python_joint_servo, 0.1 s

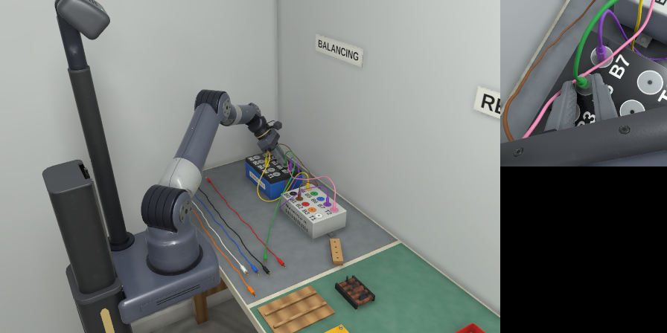R joints -39 67 44 -37 70 100, 634 305 118, 39 -42 -82, -73 -69 0, 20. Torso joints 550. Base. Camera -210 -995 966, 41 77 -49, 87 -49 -4
arm.servo_j([-0.686, 1.173, 0.770, -0.653, 1.227, 1.738])
arm.gripper.move(0.020)
torso.move(0.550)
base.move(0.000, 0.000, 0.000)

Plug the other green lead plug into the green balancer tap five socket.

arm.servo_j([-0.688, 1.165, 0.768, -0.651, 1.237, 1.733])
arm.gripper.move(0.025)
